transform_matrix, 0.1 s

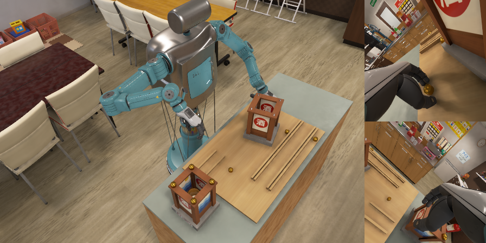R 400 -361 1155, 0 0 -100, 100 0 0, 46, tips 15 16 124, 21 77 125, 4 77 125. L 444 281 827, 0 0 -100, -94 -35 0, 40, tips 15 -19 124, 24 -74 125, 6 -75 125. Base. Camera 986 -939 2101, -52 45 -73, 73 68 -10
right matrix: 0.000 1.000 0.001 0.400 1.000 0.000 0.001 -0.361 0.001 0.001 -1.000 1.155; gripper: 0.046; thumb: 0.015 0.016 0.124; index: 0.021 0.077 0.125; middle: 0.004 0.077 0.125
left matrix: 0.351 -0.936 0.001 0.444 -0.936 -0.351 -0.002 0.281 0.002 0.000 -1.000 0.827; gripper: 0.040; thumb: 0.015 -0.019 0.124; index: 0.024 -0.074 0.125; middle: 0.006 -0.075 0.125
base: 0.000 0.000 0.000

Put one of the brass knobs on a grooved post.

left matrix: 0.353 -0.936 -0.001 0.443 -0.936 -0.353 -0.001 0.281 0.001 0.001 -1.000 0.826; gripper: 0.034; thumb: 0.015 -0.024 0.124; index: 0.024 -0.070 0.125; middle: 0.006 -0.071 0.125
